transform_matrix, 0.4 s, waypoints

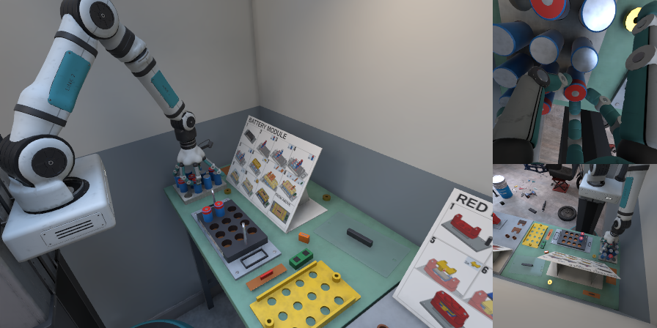R 457 219 78, 0 0 -100, -62 -79 0, 26, tips 0 -20 146, 102 -33 138, 13 17 146, -13 17 146, -104 -34 137. Base. Camera 234 -721 656, 38 78 -49, 87 -48 -10
matrix: 0.787 -0.618 -0.003 0.457 -0.618 -0.787 0.005 0.219 -0.005 -0.002 -1.000 0.078; gripper: 0.026; thumb: 0.000 -0.020 0.146; index: 0.102 -0.033 0.138; middle: 0.013 0.017 0.146; ring: -0.013 0.017 0.146; little: -0.104 -0.034 0.137
base: 0.000 0.000 0.000

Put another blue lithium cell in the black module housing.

matrix: 0.831 -0.557 -0.002 0.464 -0.557 -0.831 0.002 0.199 -0.003 -0.001 -1.000 0.114; gripper: 0.012; thumb: 0.000 -0.003 0.136; index: 0.100 -0.033 0.140; middle: 0.003 0.005 0.139; ring: -0.004 0.005 0.139; little: -0.100 -0.032 0.140
